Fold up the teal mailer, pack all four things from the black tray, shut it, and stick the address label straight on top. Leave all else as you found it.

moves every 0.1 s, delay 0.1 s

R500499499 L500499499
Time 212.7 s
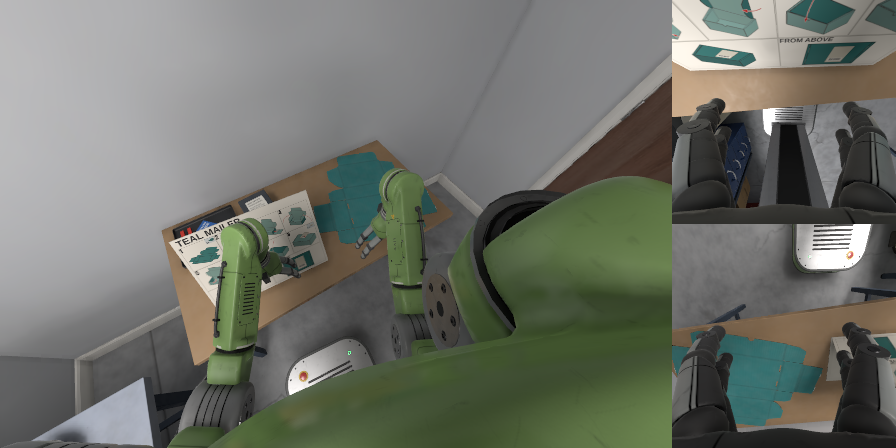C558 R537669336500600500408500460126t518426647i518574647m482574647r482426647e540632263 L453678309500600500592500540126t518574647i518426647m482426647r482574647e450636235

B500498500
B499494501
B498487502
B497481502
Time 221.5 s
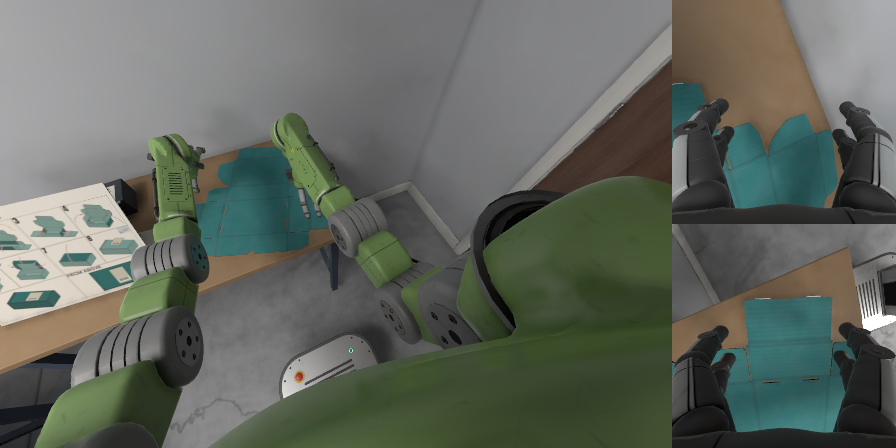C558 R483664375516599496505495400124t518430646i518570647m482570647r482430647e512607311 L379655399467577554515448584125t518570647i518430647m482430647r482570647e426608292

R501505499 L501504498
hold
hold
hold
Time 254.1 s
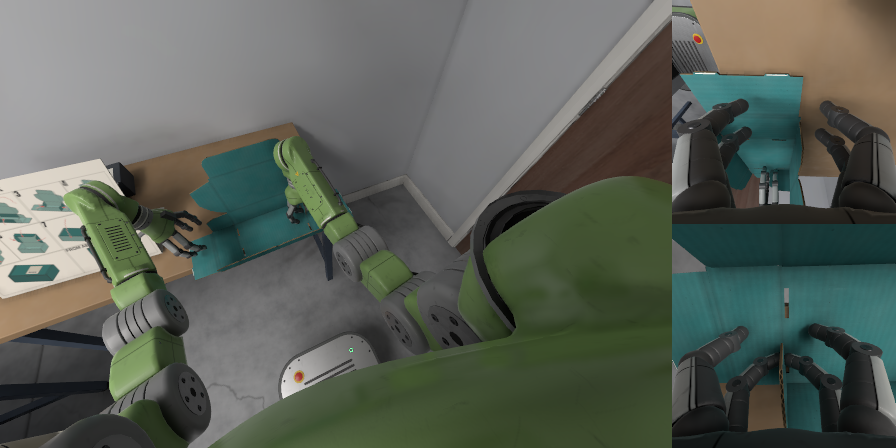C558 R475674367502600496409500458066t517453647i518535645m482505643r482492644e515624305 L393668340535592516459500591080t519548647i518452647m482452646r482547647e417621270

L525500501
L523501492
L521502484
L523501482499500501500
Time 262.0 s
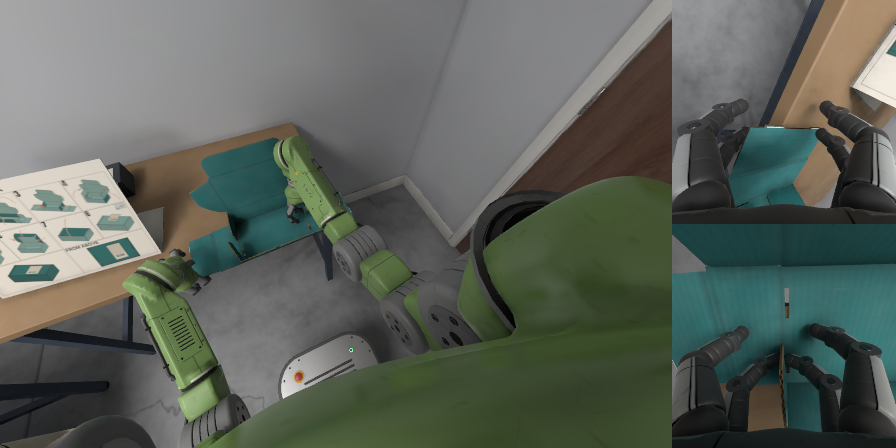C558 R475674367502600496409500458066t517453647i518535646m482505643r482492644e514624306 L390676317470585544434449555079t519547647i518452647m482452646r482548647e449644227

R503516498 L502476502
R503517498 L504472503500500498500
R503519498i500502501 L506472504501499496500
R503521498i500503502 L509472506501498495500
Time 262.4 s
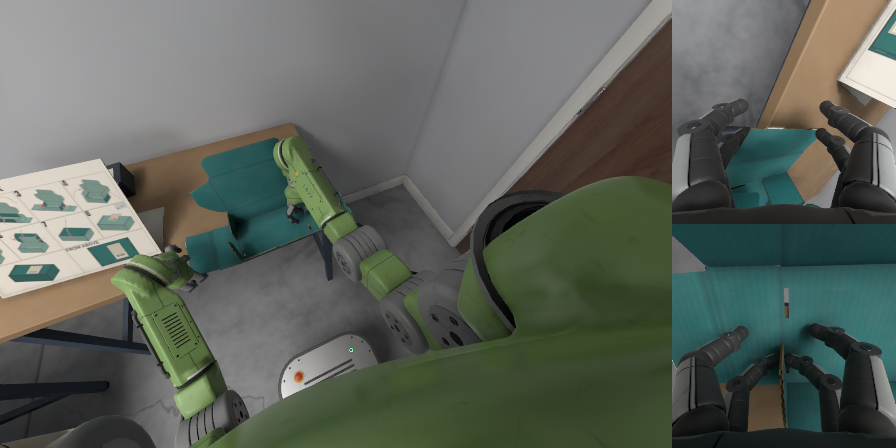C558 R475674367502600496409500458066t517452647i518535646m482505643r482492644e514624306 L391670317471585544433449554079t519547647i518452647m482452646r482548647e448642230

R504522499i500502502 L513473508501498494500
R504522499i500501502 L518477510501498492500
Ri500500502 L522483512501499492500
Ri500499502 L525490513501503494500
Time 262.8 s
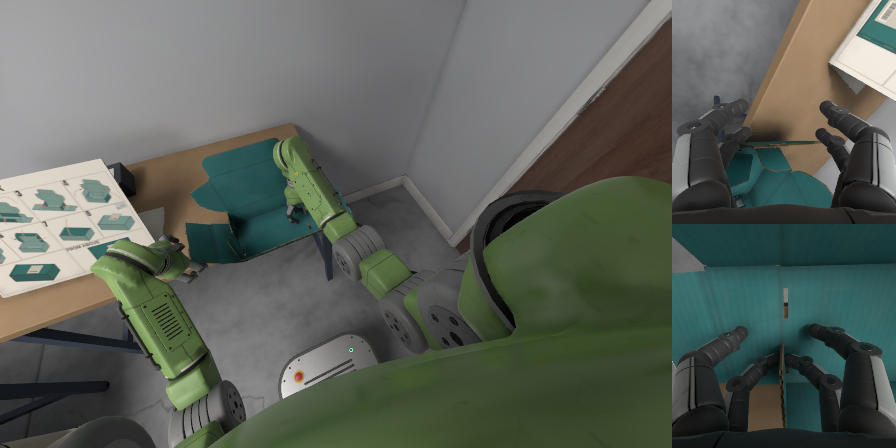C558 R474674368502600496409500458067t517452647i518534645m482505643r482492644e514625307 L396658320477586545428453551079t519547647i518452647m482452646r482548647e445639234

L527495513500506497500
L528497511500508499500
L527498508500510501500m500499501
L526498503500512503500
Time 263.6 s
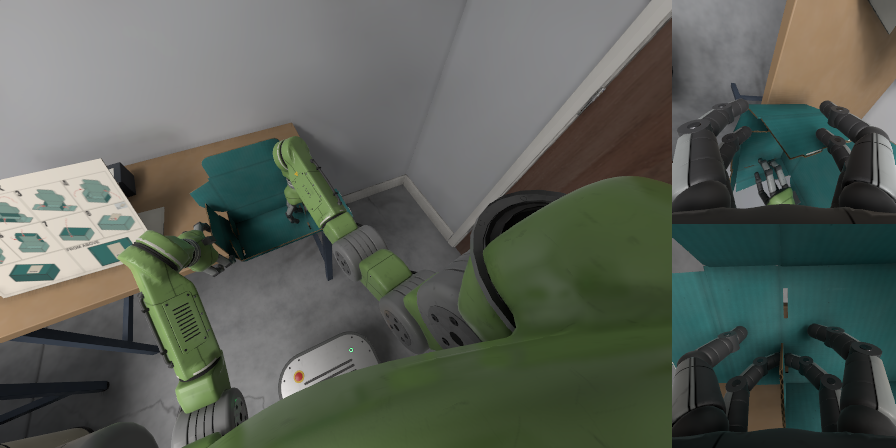C558 R474674368502600496409500458067t517451647i518534645m482505643r482492644e514625307 L420651323489586550443453567080t519548647i518452647m482452647r482549647e448638231

L524499502500508505500r500499500
L524499504500507504500
L523500506500505503500
L522503509500503502500r500498500
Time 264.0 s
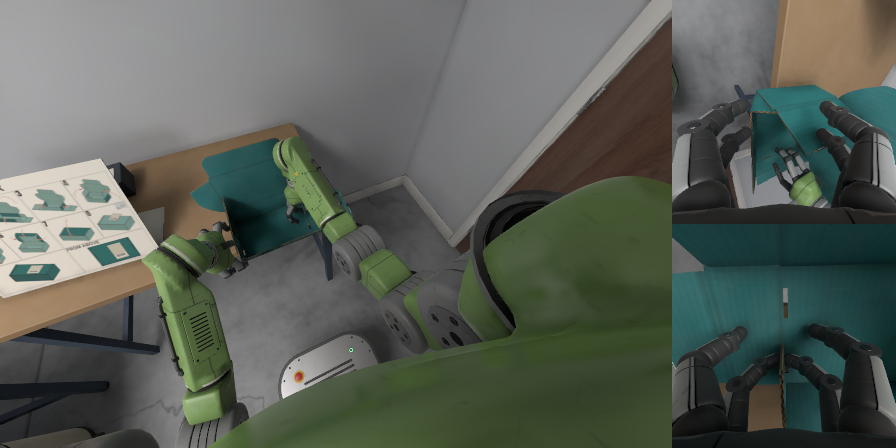C558 R474674368502600496409500458067t517451647i518534645m482505643r482492644e514625307 L430650323489584553455448573079t519547647i518452647m482452646r482549647e450638227

L521505512
L520509513
L517513513
L510514516
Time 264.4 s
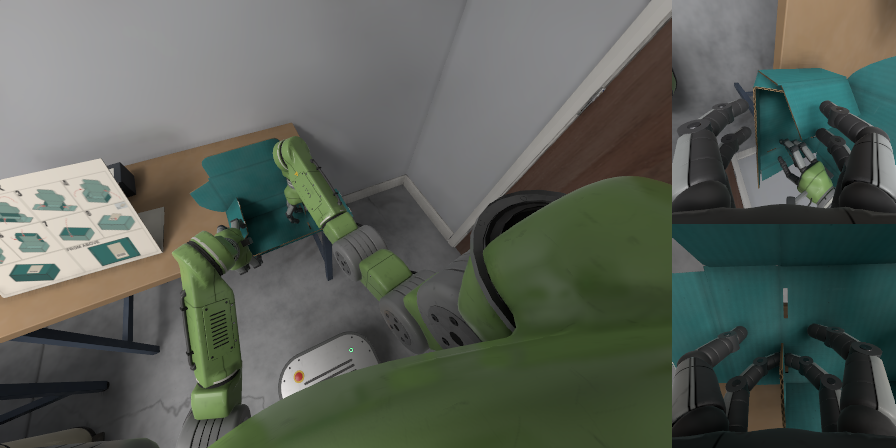C558 R474674368502600496409500458067t517451647i518534645m482505643r482492644e514625307 L438650325488584554458447573079t519547647i518452647m482452646r482548647e450639228

L502513520
L497511523
L494509523497501499500
L495508520492501498500
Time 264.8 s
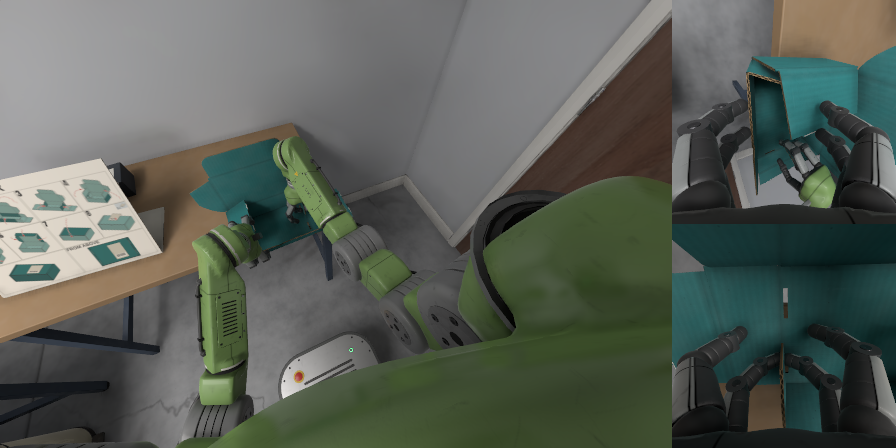C558 R474674368502600496409500458067t517451647i518534645m482505643r482492644e514625307 L442656332489584554458447574080t519547647i518452647m482451646r482548646e450640232

L497509515487502497500m500501501
L498510511483502496500m500502501
L498509509482501496500i500501500
L498508508481501497500m500502500
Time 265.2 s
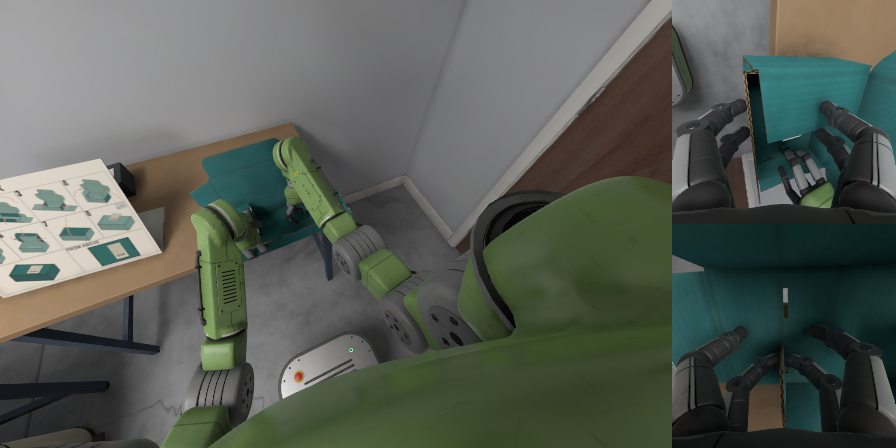C558 R474674368502600496409500458067t517451647i518534645m482505643r482492644e514625307 L440659337494592539458463583080t519547647i518451646m482451647r482548647e449636246

L498509507481501497500t500501500m500502500
L497510507481501497500r500501500
L498512506481501497500
L498514505482500497500t500501500m500500499
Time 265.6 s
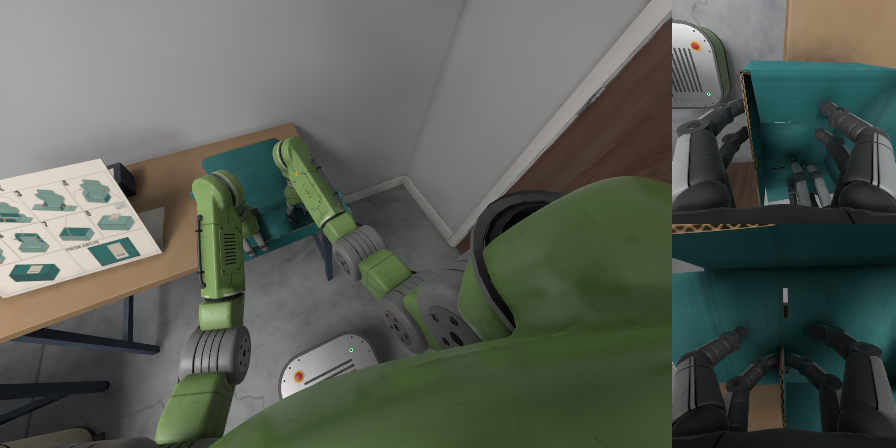C558 R474674368502600496409500458067t517451647i518534645m482505643r482492644e514625307 L440662339498599512458488590080t519548647i518452646m482452647r482547647e447627260

L498517505483500497500
L498519503485500498500
L497519502489499499500
L494513500494499499500m500500501
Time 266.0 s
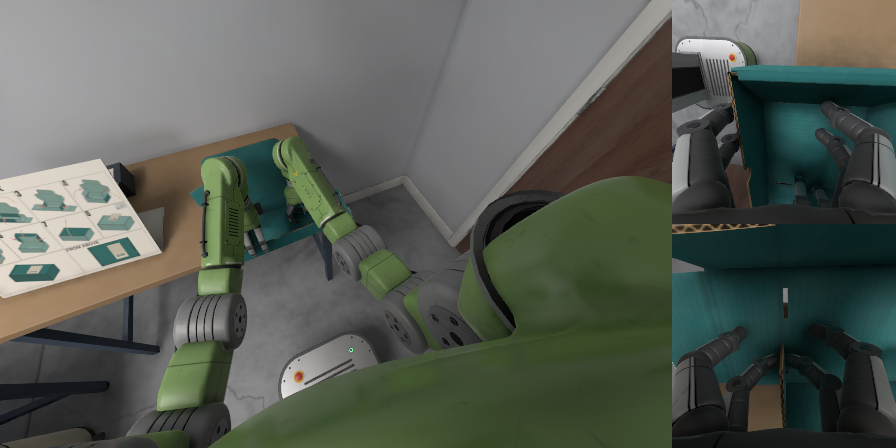C558 R474674368502600496409500458067t517451647i518534645m482505643r482492644e514624307 L439668339501599487459512590081t518549647i518452646m482452646r482548647e445619272

L490505498t500499500
Re504510497 L489501497e496495496
L488502497e496495495
L486502497
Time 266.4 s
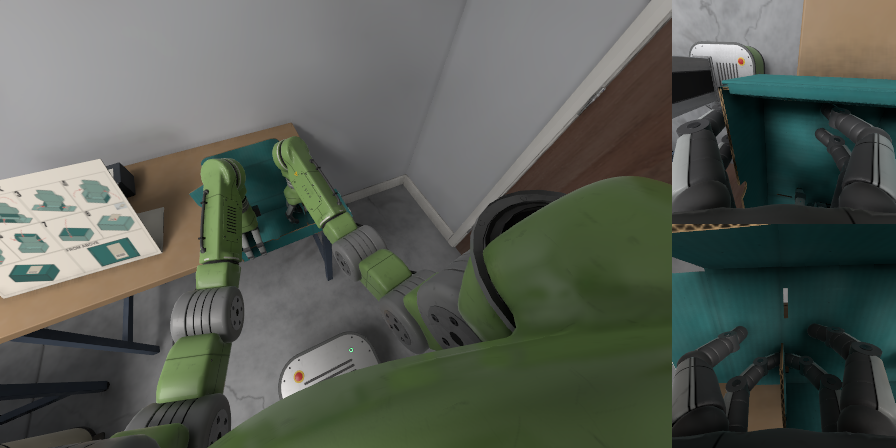C558 R474674367502600496409500458067t517452647i518534645m482505643r482492644e514625307 L437670337502598482459517590081t517549647i518452646m482452647r482548647e444618273

L486502496
L489501498
hold
Lt503498500
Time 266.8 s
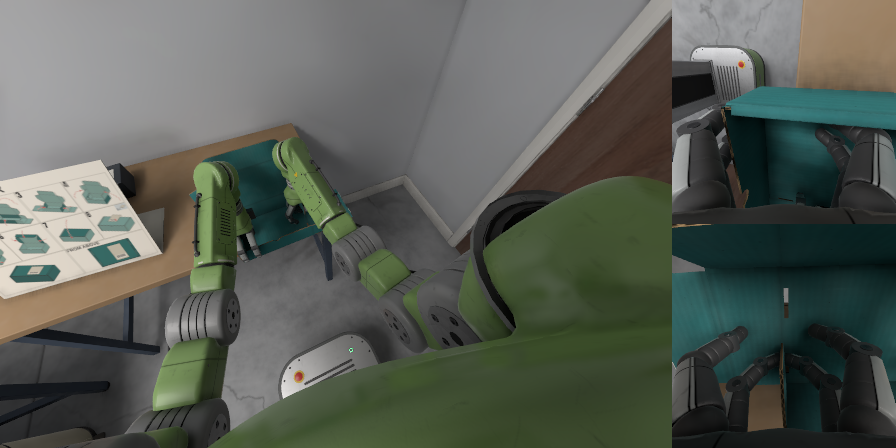C558 R474675367502600496409500458067t517452647i518535645m482505643r482492644e513625307 L433671336503598483460517590081t516549647i518452646m482452647r482548647e443618272

Lt504498500
Ri500501501m500492496r500510496 L495502501
R503517499t500499500i500500501m500497499r500503499 L496506501501498500500t504498499
R502512500i500501500m500501500r500499500 L498509500503498499500t504498499
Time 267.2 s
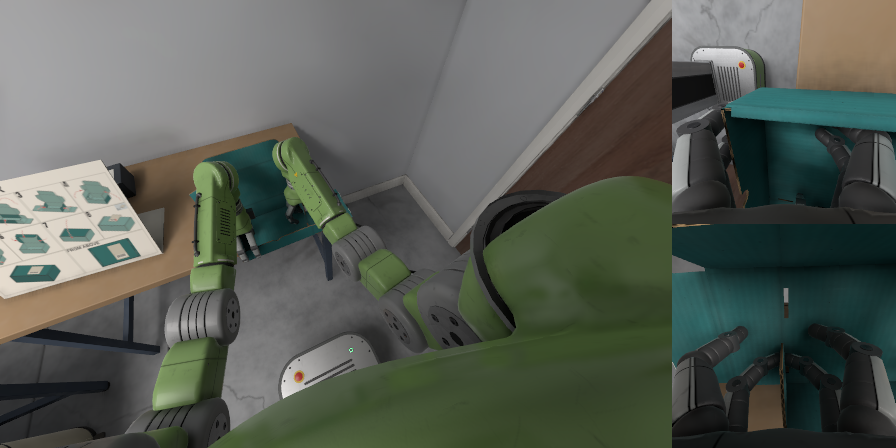C558 R474675367502600496409500458067t517452647i518535645m482505643r482492644e513625307 L433671336503598482460517590081t517549647i518452646m482452647r482548647e442618272

R501507501t500498500 L500512499504497499500
R500499501t500497500i500502501m500501500r500498501 L501514499504497499500
R500486500503500502500t500496500i500503501m500501500r500497501 L501515498503498498500t502501501
R501471499506500503500t500494500i500506501m500508501r500491501 L502517496502499497500m500500499
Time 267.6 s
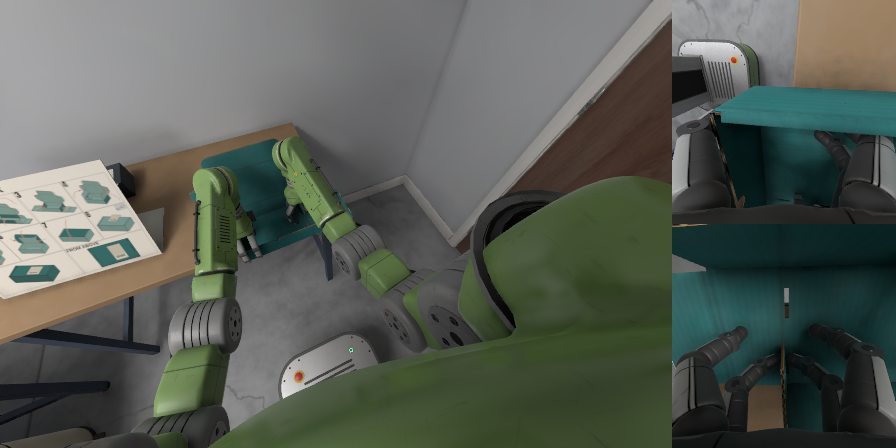C558 R474675367503600495409500458069t517451647i518536645m482508643r482491644e513625306 L434673336504599489459511591078t520546645i518452646m482452647r482546646e443622267

R502464497506500503500t501489500i500511501m500522503r500476502 L504520495501499498500t501503501r500504501
R503465498506497503500t501492500m500528503r500466501 L505523495501500497500t500504501m500502500r500504501
R509476498505486501500t501497500m500528502r500463499 Li500503501
R516488497504474499500t501502500m500522501r500480500 Lt499505502r500504502
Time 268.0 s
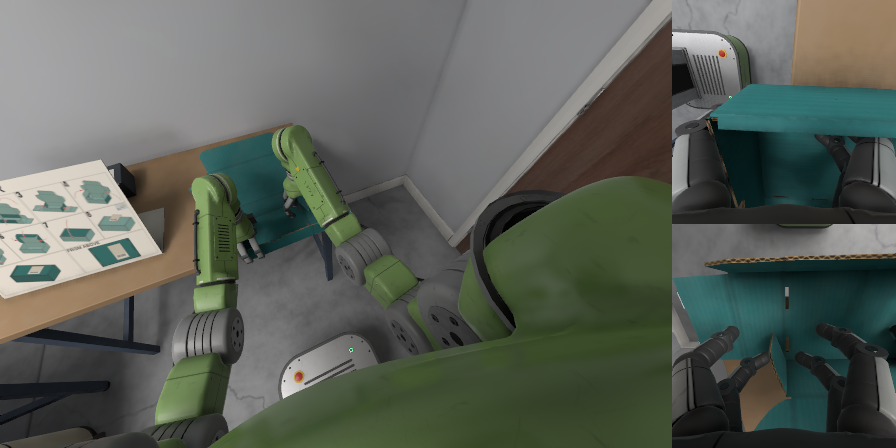C558 R475661367498600505410500456088t518441647i518545646m482526646r482469646e516623303 L435674337505600498458504591079t522545645i518451646m482451646r482547646e443626264

R520494497503467498500t500504500r500494500 Lt498504502
R522497497502464497500t500504500i500501500r500502501 Lt498505502
R523498497502463496500t500504500 Lt497504502
R523497496502462496500t500504500 L503521497t497505502i500502500
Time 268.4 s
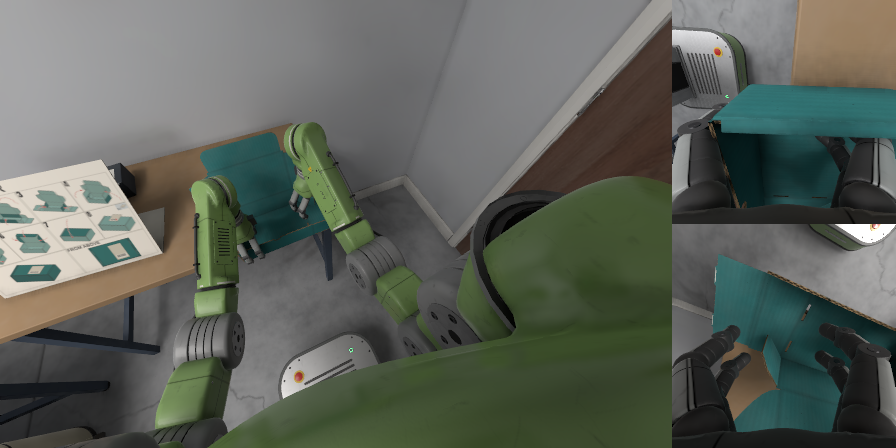C558 R482656365497600509433504426088t518443647i518547646m482546647r482450646e522621297 L435674337504600500458502591079t521547646i518452647m482452646r482547647e444627263

R523497496503462497500t500505500
R522498497503463497500t500505500 Lt497504501
R523498497502463496500t500504500 Lt496504501r500504500
R521498497502465496500 Lt496503501
